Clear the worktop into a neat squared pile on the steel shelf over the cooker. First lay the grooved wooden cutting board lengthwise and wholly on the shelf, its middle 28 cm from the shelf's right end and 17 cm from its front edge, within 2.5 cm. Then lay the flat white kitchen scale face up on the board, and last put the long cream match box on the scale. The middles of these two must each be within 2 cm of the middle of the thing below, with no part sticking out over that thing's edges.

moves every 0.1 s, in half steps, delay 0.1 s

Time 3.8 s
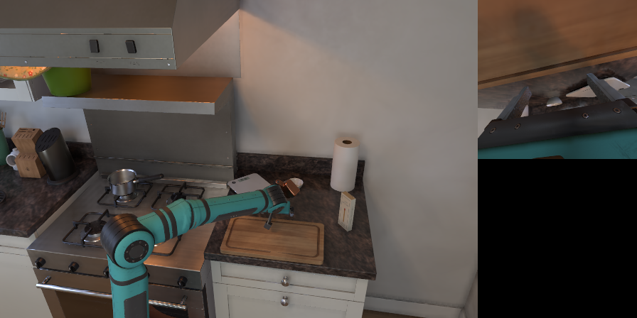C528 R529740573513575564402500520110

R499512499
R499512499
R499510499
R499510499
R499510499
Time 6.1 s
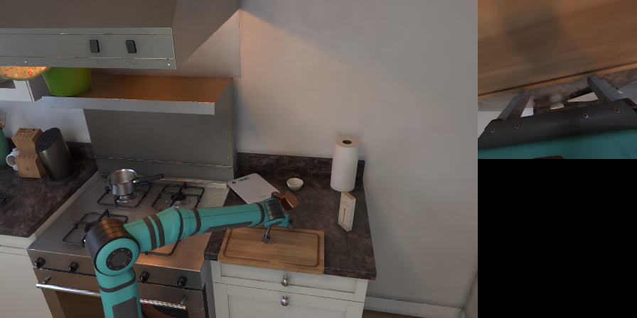C528 R526743557513575565402500520110

hold
hold
hold
R500476500
R499454499500502503492
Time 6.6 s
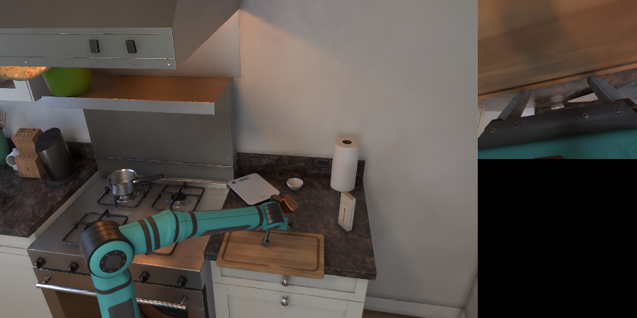C528 R525743553513575565402500519110

R494430480509510514500
R487428454516520527488
R480442425525528541500
R477460408529534550489
R477472400532536553500
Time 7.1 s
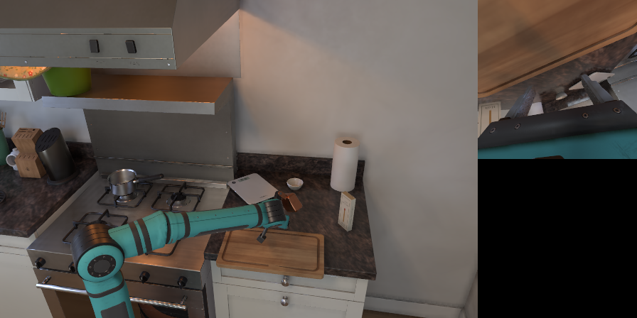C528 R523731544509570571407481531080

R477476397532538556489
R476478396531538555500
R476482396531538555492
R477490394532536553500
R477498394532536553495
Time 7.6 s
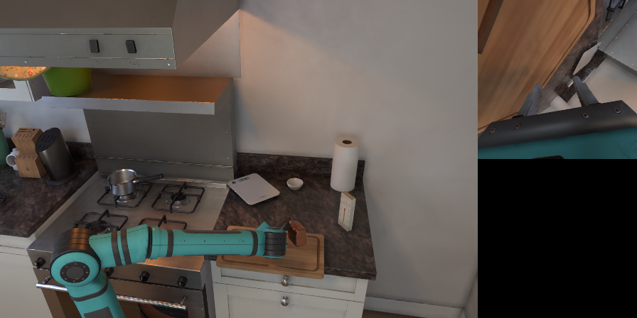C528 R518726521505554584436437544060

R479512393532536556500
R479522393532538556495
R480532394532538556500
R481542398529536553500
R485566421525530546500
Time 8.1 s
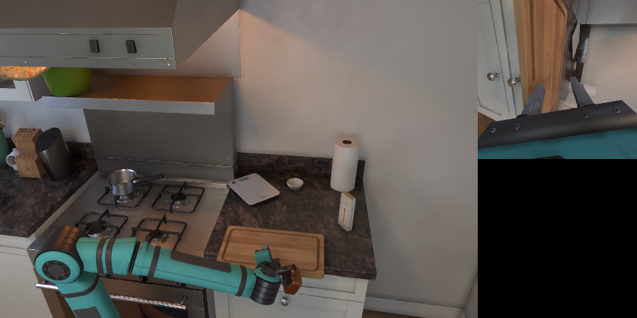C528 R514730498512534593482408536050

R492586451519522535500
R498576490517514520500
R503548514514506508500
R500518520510502501500
R500506511
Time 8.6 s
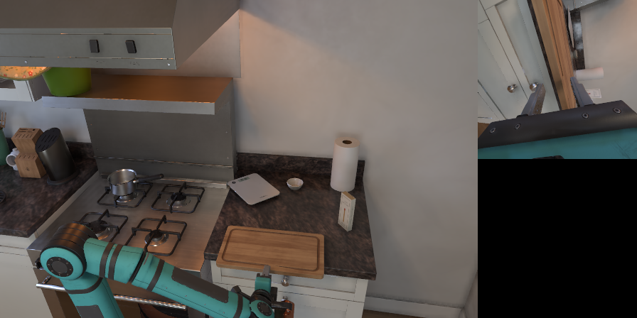C528 R513744491519523596505403522050

hold
hold
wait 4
R497498503
hold
hold
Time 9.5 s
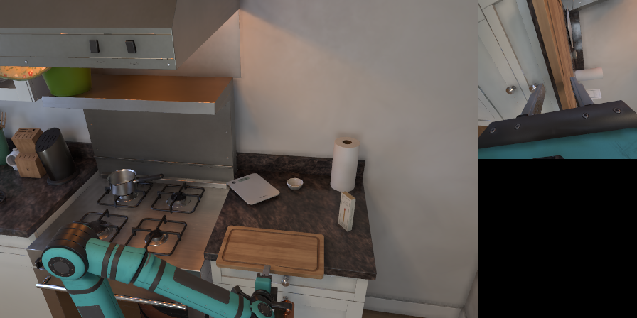C528 R513744492519522596505402521050

hold
R502498513507500498500
R506498528513500498496
R509498542517498497500
R511498547518498495494
R509498548520498494500
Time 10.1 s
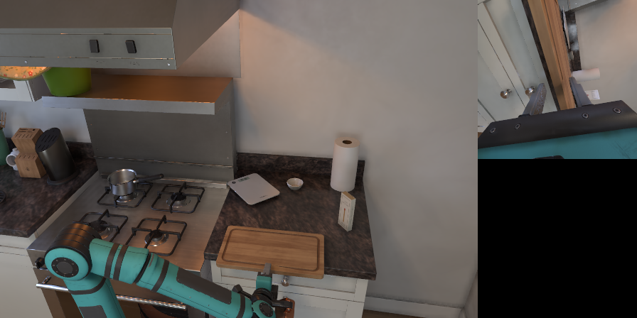C528 R514744497519516597504401516046

R509498545520500497496
R506498540517500497500
R505498532514500497500
R502498521510500498500
hold
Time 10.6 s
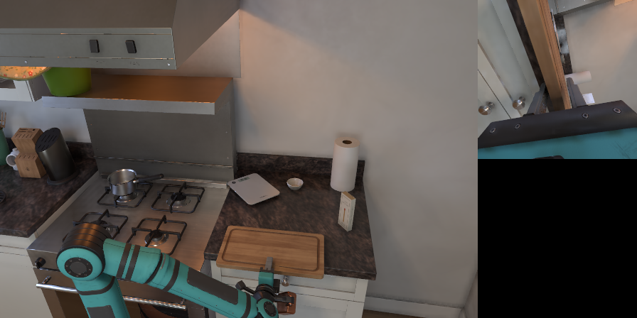C528 R517744506518503598501400503036

hold
hold
R499498499501500499464
hold
hold
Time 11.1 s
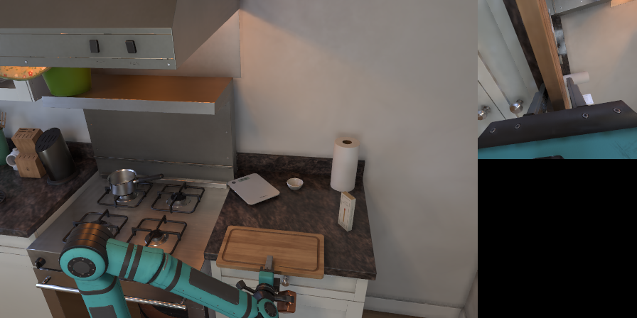C528 R517744508518500598501400500025

hold
hold
hold
R497482500
R497462500
R497430500
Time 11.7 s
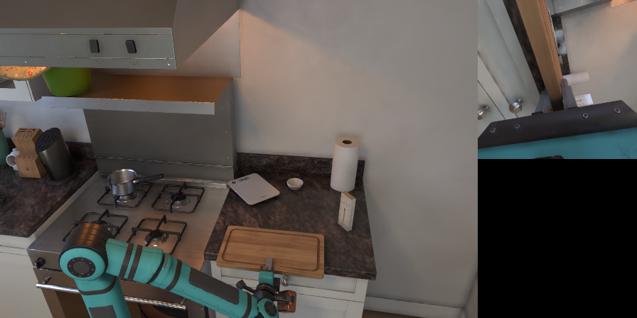C528 R517744508518501598501400501017

R497406500
R497394500508500497500
R497396500
R497416500
R499438499
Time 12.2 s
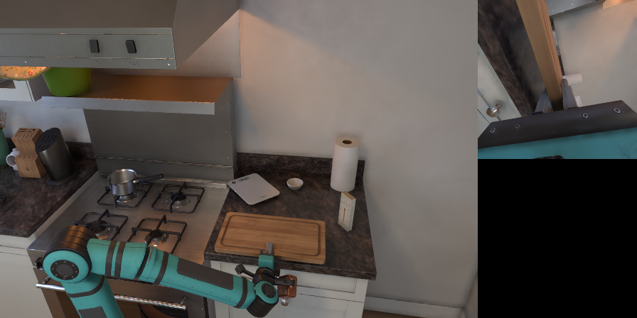C528 R517725508518501598501400501017

R499464499
hold
R497490500
hold
R497492500507500498500
hold
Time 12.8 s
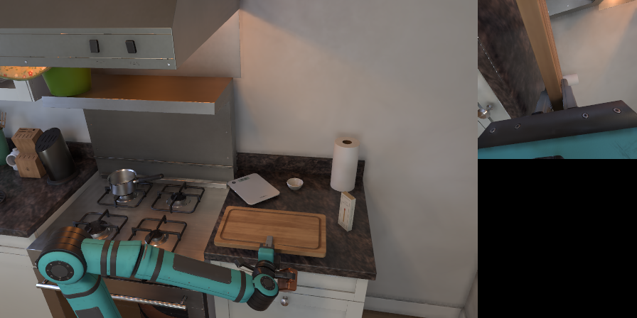C528 R517719508518501598501400501017

hold
R496472504507502498500
R495448511
R490412519507504498500
R488388524506504497500
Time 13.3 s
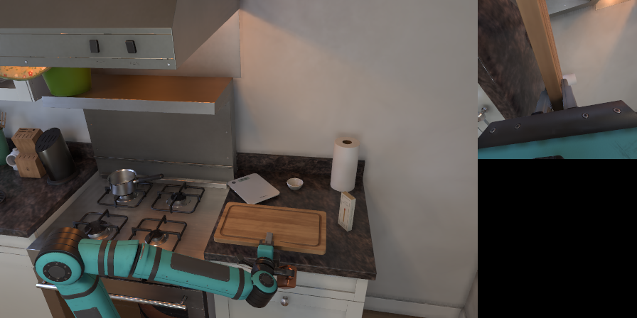C528 R516715509520500598501400500017

R486370528506506497500
R486362528506506497500
R486360531506506497500
R488360530506506497500
R486360531506506497500
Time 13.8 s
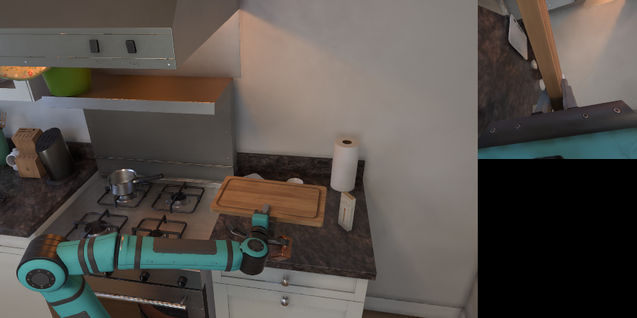C528 R514688515525500597501400500017

R485360530507506498500
R481360531507506498500
R475362532
R467366534506502497500
R458368537506502497500
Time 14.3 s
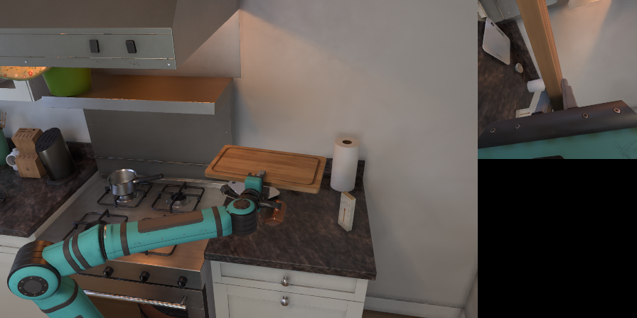C528 R511659523530500595501400500017

R450372540
R440376542
R429384545
R422390546507496496500
R412398548
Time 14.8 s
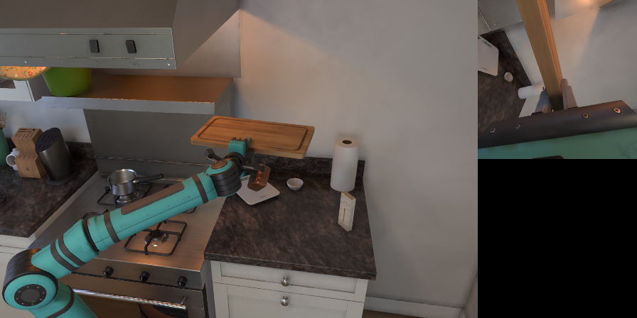C528 R499633532532501595501400500017

R407404550506494497500
R400412551506494497500
R395416551506492497500
R392418551507490498500
R390418550507490498500
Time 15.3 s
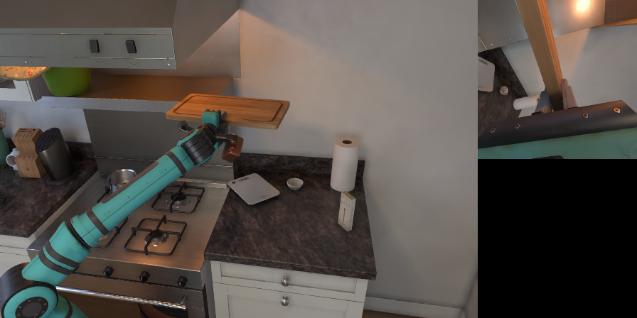C528 R479615544529500596501400500017

R392418551507490498500
R392420551506492497500
R390422553506492497500
R388428555506492497500
R391440558507490498500
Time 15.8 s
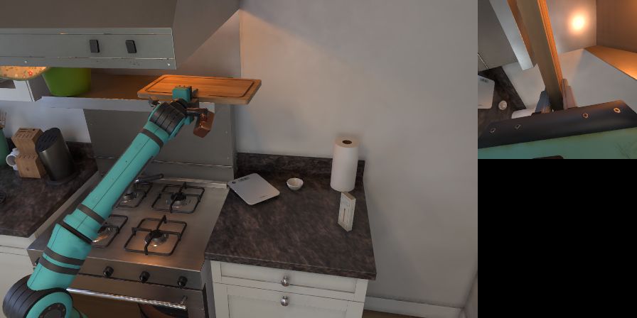C528 R456599555525500597501400500017

R392454562507490498500
R395470565
R395482568506494497500
R392500574
R392518579
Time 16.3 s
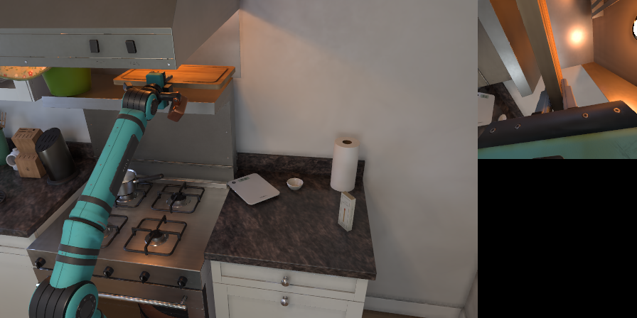C528 R434592569522500598501400500017

R395534582
R401548582
R407558582
R411564581
R415566579
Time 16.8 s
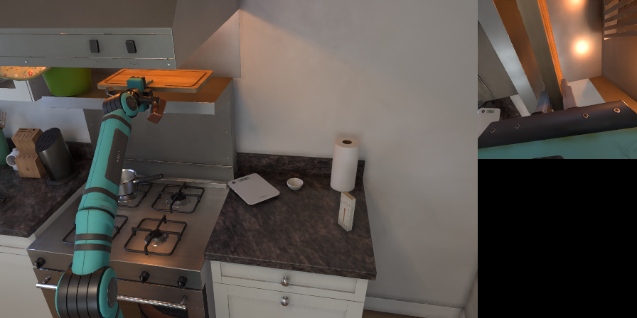C528 R413602587521499598500400499017

R418564579
R435556570
R459548563
R485536550
R502528541
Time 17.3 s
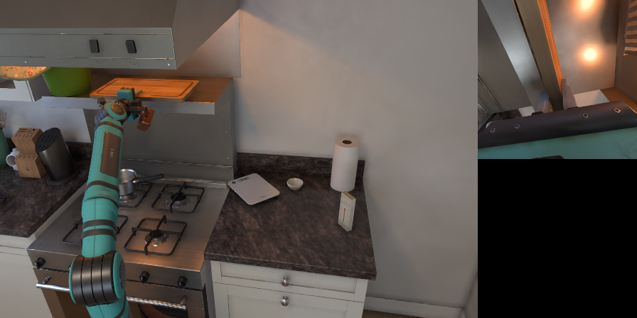C528 R398617604519500598500400500017

R507516527
R504504513
hold
hold
hold
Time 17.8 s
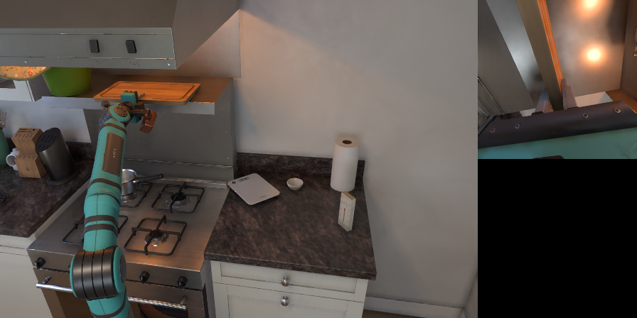C528 R399621609519500598500400500017

hold
R503490494
R504488493
R504486493
R503488494507500498500
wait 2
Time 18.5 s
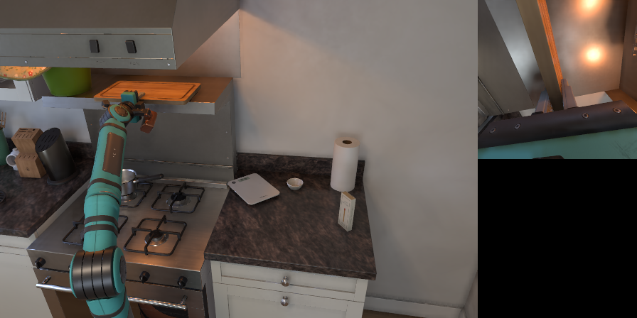C528 R399620609519500598500400500017

hold
hold
R501494496
R501500496
R501504496
R500506494
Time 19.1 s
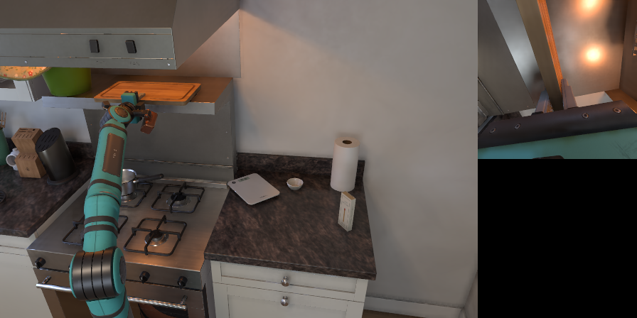C528 R399621609519499598500400499017

R500506494
R500504494
R500504497
R500506497
R500494497
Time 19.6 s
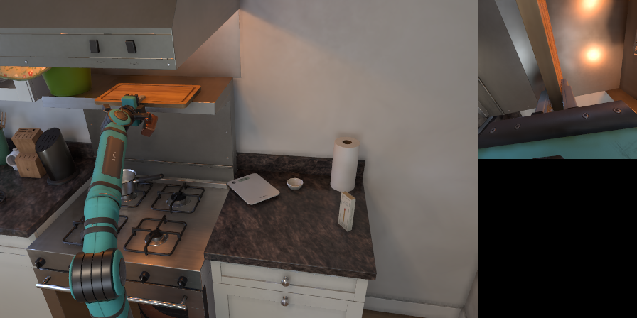C528 R399624609519498598500400498017

hold
R500494497
hold
hold
hold
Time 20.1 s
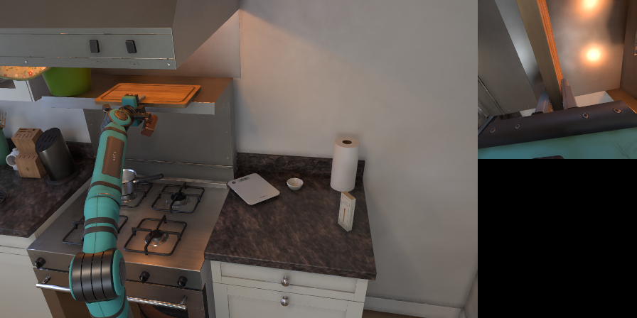C528 R399623609519498598500400498017

R499494496506500500500
hold
hold
hold
R499496496499500501528
hold
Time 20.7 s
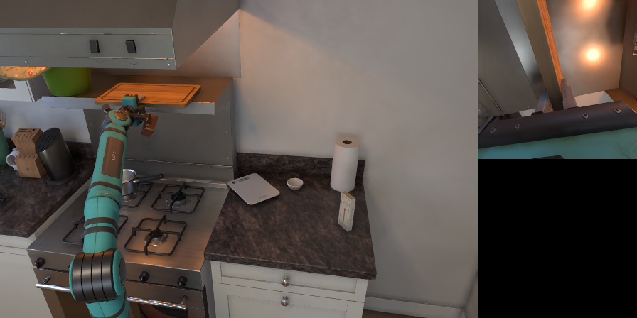C528 R399624609519498598500400498017

R500498497500500500500
hold
R500498494
R497498477499500501500
R494496458
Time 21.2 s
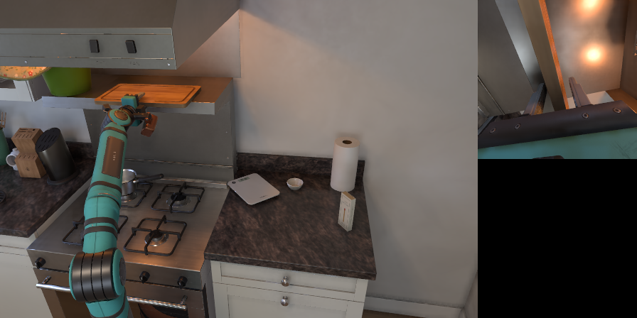C528 R399624609519498598500400498045

R489496434
R483496420499498499505
R482496424493496487500
R485498438484490473505
R488496463475486459500
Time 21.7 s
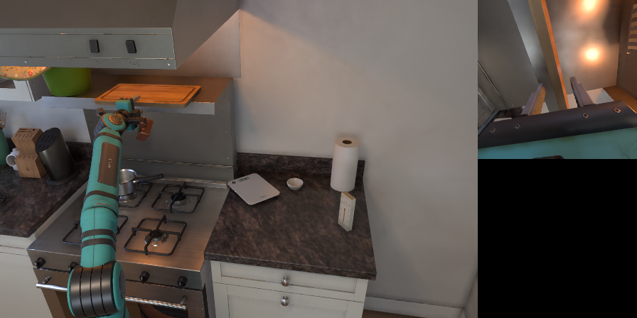C528 R397623596519500598499400500050

R491498483471484452506
R493496493469482448500
R493498496469480445505
R494496494468480444500
R494498494468480444506
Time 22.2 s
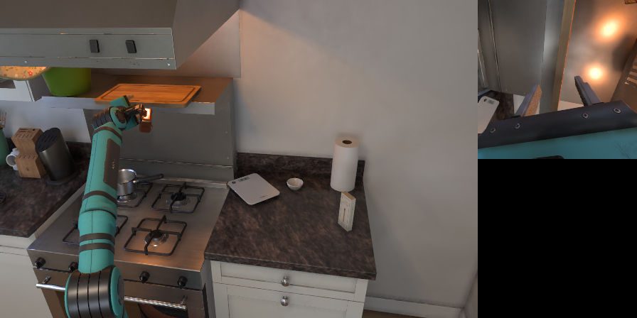C528 R395623591510516598463409518066

R496498496467480443500
R497498494467480443505
R498498493467480443500
R498498493468480444506
R500496492468480444500
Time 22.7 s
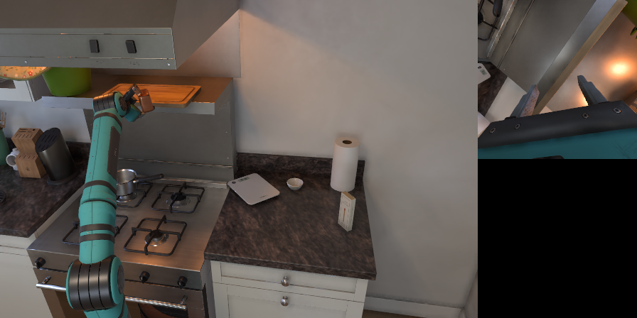C528 R395623591506537593426440529077

R500496492468480444507
R501496493468480444500
R501496493468480444500
R501496501474484455500
R504496513483490469500
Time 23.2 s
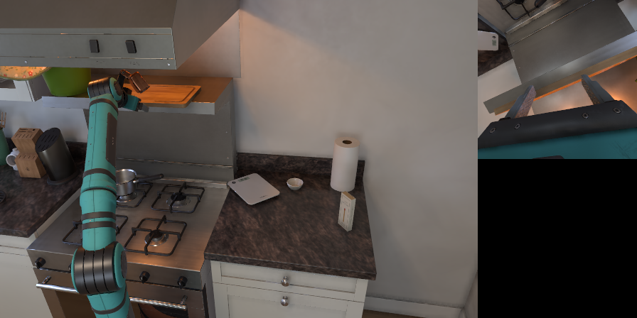C528 R395623590513555583404485525090

R504496515493496485500
R503496508497498494500
R500498500
R500498494500500500500
hold
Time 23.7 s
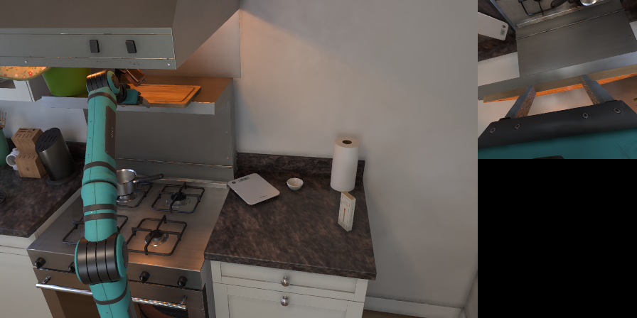C528 R396623592517559579402500520090

R500498497
R502496513
R506496534
R512498556
R515498570
R515500579
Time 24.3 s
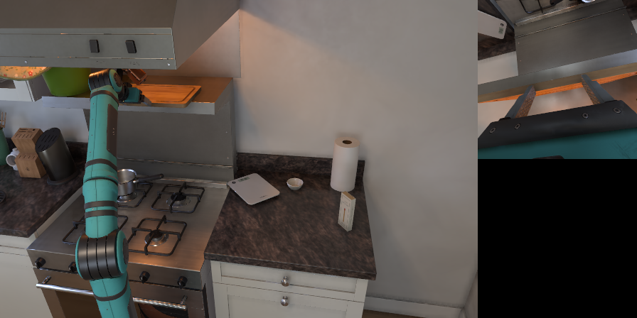C528 R397622597517559579402500521090

R517500583
R517500580
R515500579
R514500572
R512500562
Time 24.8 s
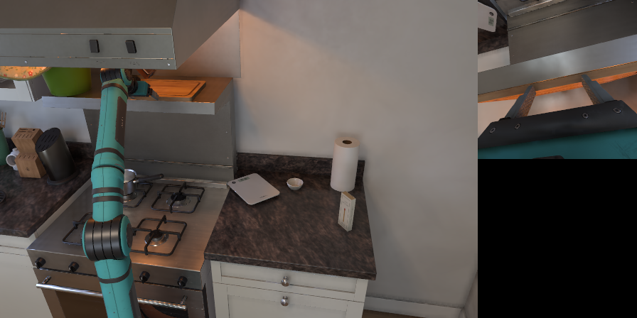C528 R401622615517559579402500520090

R512500551
R509500542
R505500530
hold
R499496496
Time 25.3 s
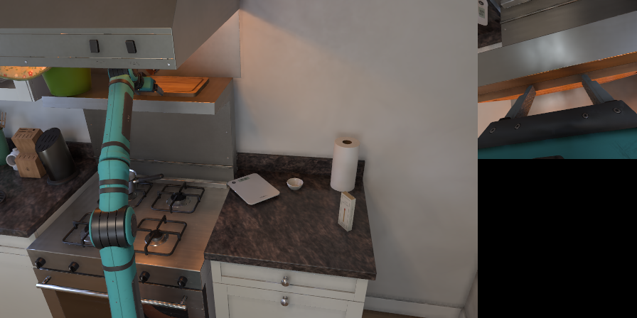C528 R403622626517559579402500520090

R495488482
R494478469
R492468456
R492468456
R491474463
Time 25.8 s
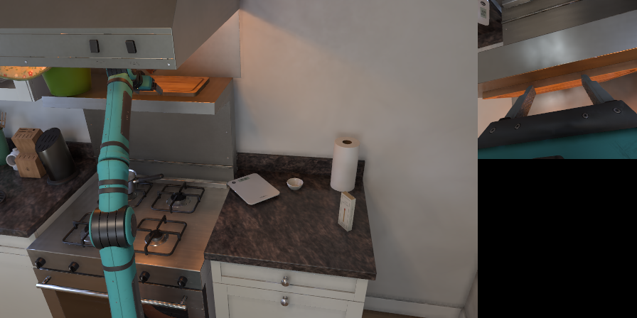C528 R402620623517559579402500521090

R494482477
R496490487
hold
hold
hold
hold
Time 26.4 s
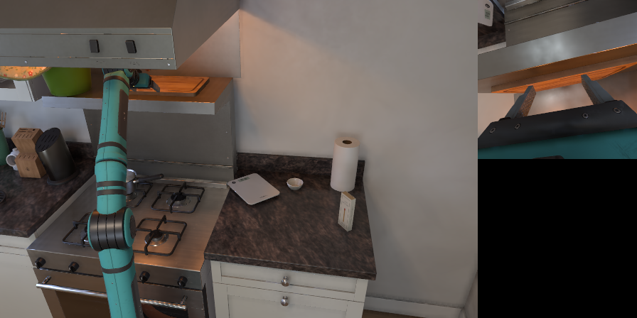C528 R401616619517559579402500521090

R499500496
hold
hold
hold
R498500473
R501504448
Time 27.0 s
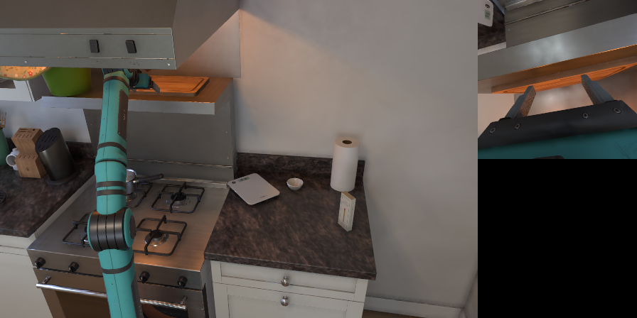C528 R401617618517559579402500521090

R503508408499502501500
R510516387497502500505
R529542392496502501500
R550568412494502500500
R571590444493504502500
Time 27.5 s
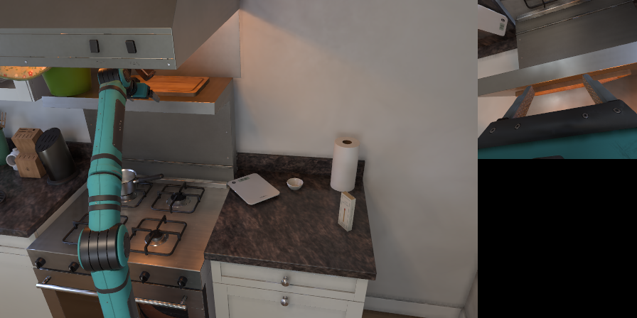C528 R404622599517560578402500522095

R580600466493504502506
R583604480493506502500
R586606483
R585604482496506501500
R586604483496506501505
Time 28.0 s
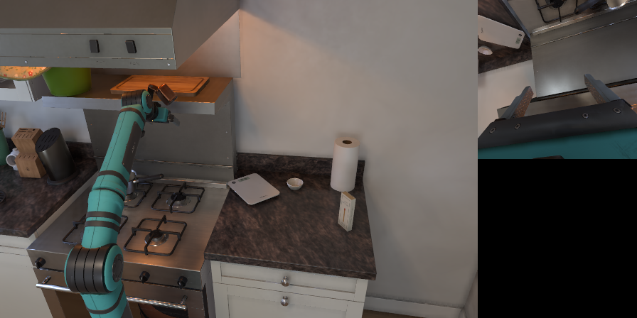C528 R422645593519564575403500524101

R586604486494506500500
R586606489494504500500
R586604494494504500500
R588602501494504500504
R589598514494504500500
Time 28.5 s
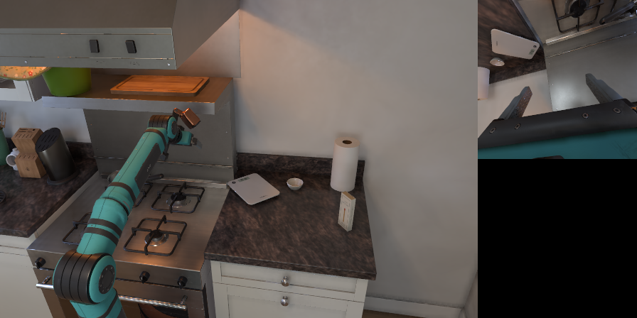C528 R442669592521566572404500528110

R591598524494504500500
R588594535
R587590545496502501500
R587582557
R586578567496502501500
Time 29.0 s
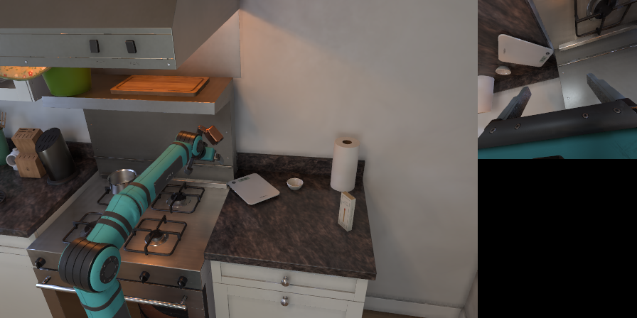C528 R462690599521569569404500529110

R582572577497500500500
R578566584497500500500
R575562589497498500500
R575558592
R575558595497498500500
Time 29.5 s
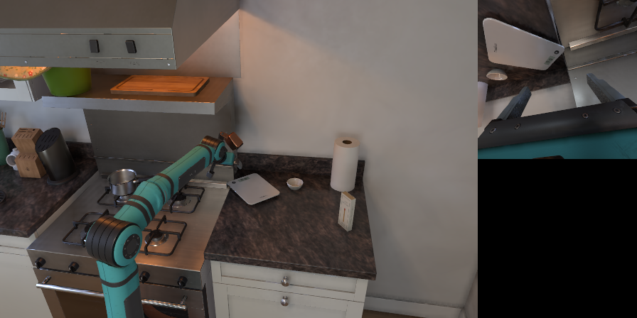C528 R479706618520571567404500529110

R575556595
R575556595
R575554595499498499500
R574554594
R572556592497498500500
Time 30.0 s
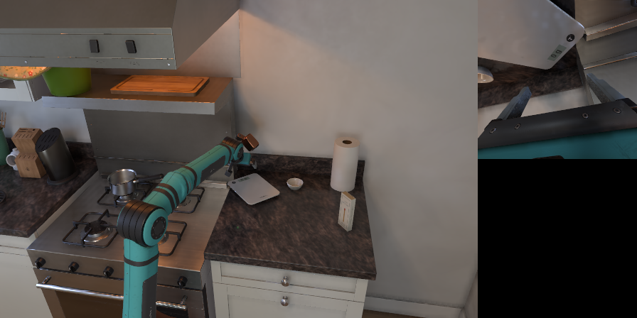C528 R496720639519573566404501527110

R562564580
R549568564
R529564536
R512552514
R503532500
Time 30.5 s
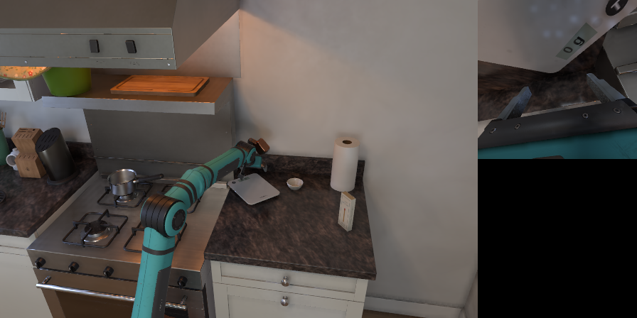C528 R508734655519574565404501527110

R499512496500500500500
R500500497
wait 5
R499496499
hold
hold
R500514494
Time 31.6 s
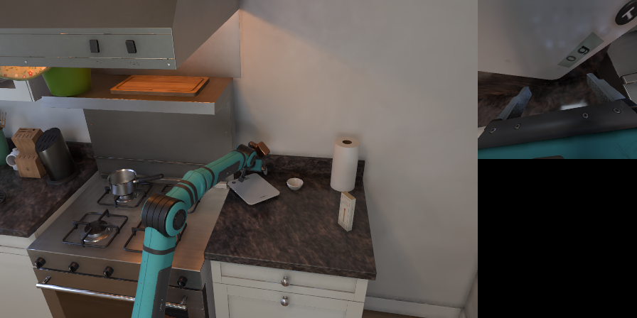C528 R508738655519574565404501527110

R500530489
R495536470
R488526452500498500500
R482510432500492500500
R478504423500486500500
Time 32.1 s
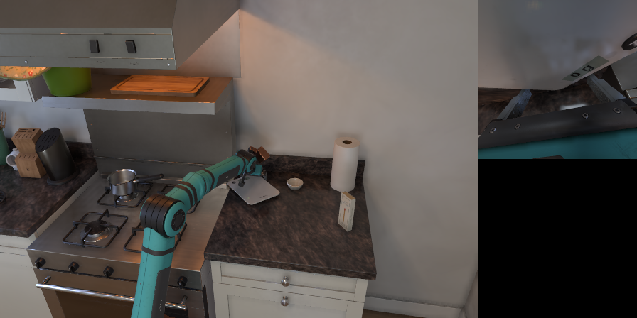C528 R507743651518574565404501526110

R476502418499484501500
R476504418499482501500
R476504418499482501500
R477504417500482500500
R476504416499482501500
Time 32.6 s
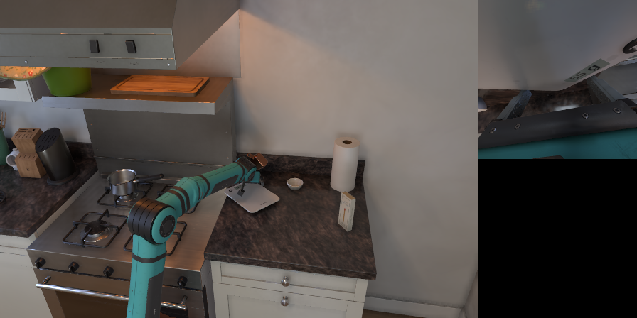C528 R502743635511573567401501515110

R476504416499482501500
R477504414499482501500
R477504414497482500500
R477504414497482500500
R477504417497482500500
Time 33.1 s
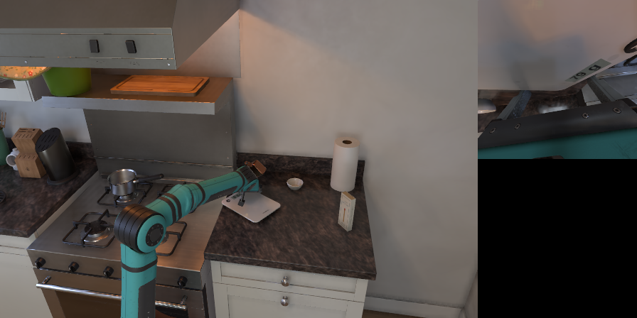C528 R497743618502573568400501502110

R479504415499480501500
R479502415499482501500
R480502414499482501500
R480502414497482500500
R480502414497482500500
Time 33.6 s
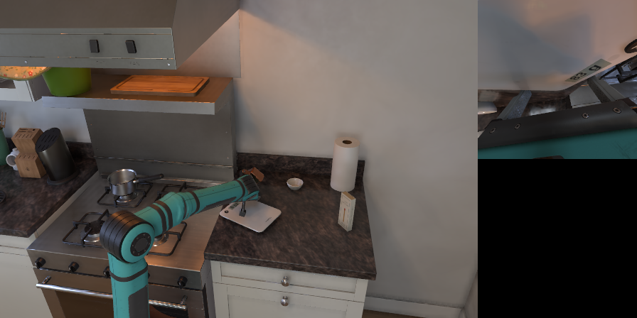C528 R493743600493573568401501488110

R480502414499482501500
R483502414497482503500
R485502413497482503500
R485502413496482501500
R485502413499482501500
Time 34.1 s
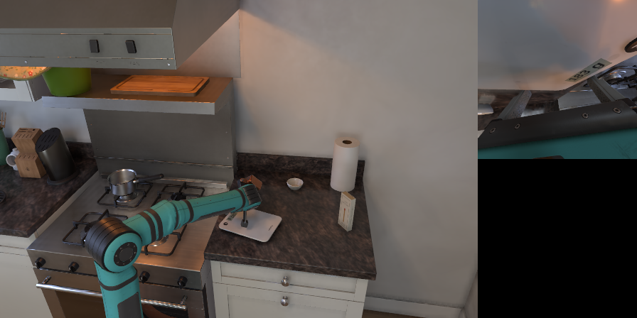C528 R489743583483573566404501474110

R486502414499482501500
R486502414499482501500
R487502415497482500500
R487502415496482501500
R490502424497484503500
